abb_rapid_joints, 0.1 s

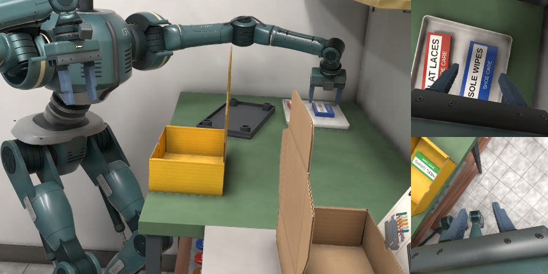R joints 125 69 -94 128 -74 98 -120, 357 -263 992, 25 0 -97, 0 -100 0, 49. L joints 105 62 -120 46 80 -91 108, 429 689 850, -26 38 -89, 81 58 1, 78. Torso joints 259. Base. Camera 1298 -949 1293, -61 72 -32, 75 66 5
T_ROB_R: MoveAbsJ [125.3,68.9,-93.8,128.1,-74.1,97.6,-120.1], vmax, fine, tool0;
T_ROB_R: g_MoveTo 49.1;
T_ROB_L: MoveAbsJ [105.1,62.2,-120.3,46.3,80.5,-90.8,108.4], vmax, fine, tool0;
T_ROB_L: g_MoveTo 77.9;
Set_torso [258.8];
Set_base [0.0,0.0,0.0];

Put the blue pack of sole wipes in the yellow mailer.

T_ROB_L: MoveAbsJ [105.1,62.0,-120.2,45.9,80.5,-90.8,108.2], vmax, fine, tool0;
Set_base [0.0,-0.2,0.0];
